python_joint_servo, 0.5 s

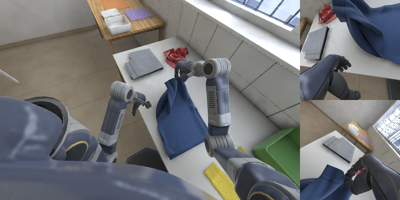R joints 2 38 -22 94 29 -82 -13, 546 -1 971, 13 13 -98, 71 68 18, 0, tips 15 34 123, 21 49 125, 8 50 127, -13 47 122, -28 49 109. L joints -14 0 9 125 2 -103 -5, 349 164 865, -25 5 -97, -95 19 25, 73, tips 15 -3 125, 21 -90 125, 4 -91 125, -13 -91 122, -28 -92 108. Torso joints 584. Base. Head 17 59. Camera 98 20 1430, 49 15 -86, 29 -96 0
right.servo_j([0.027, 0.656, -0.386, 1.633, 0.510, -1.426, -0.228])
right.gripper.move(0.000)
right.move_thumb(0.015, 0.034, 0.123)
right.move_index(0.021, 0.049, 0.125)
right.move_middle(0.008, 0.050, 0.127)
right.move_ring(-0.013, 0.047, 0.122)
right.move_little(-0.028, 0.049, 0.109)
left.servo_j([-0.247, 0.006, 0.150, 2.186, 0.033, -1.803, -0.084])
left.gripper.move(0.073)
left.move_thumb(0.015, -0.003, 0.125)
left.move_index(0.021, -0.090, 0.125)
left.move_middle(0.004, -0.091, 0.125)
left.move_ring(-0.013, -0.091, 0.122)
left.move_little(-0.028, -0.092, 0.108)
torso.move(0.584)
base.move(0.000, 0.000, 0.000)
head.move(0.295, 1.028)

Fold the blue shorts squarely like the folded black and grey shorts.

right.servo_j([-0.091, 0.792, -0.418, 1.289, 0.469, -1.326, -0.205])
right.move_thumb(0.019, 0.065, 0.110)
right.move_index(0.019, 0.030, 0.116)
right.move_middle(0.005, 0.039, 0.120)
left.move_index(0.021, -0.091, 0.125)
left.move_ring(-0.012, -0.092, 0.122)
left.move_little(-0.028, -0.093, 0.108)
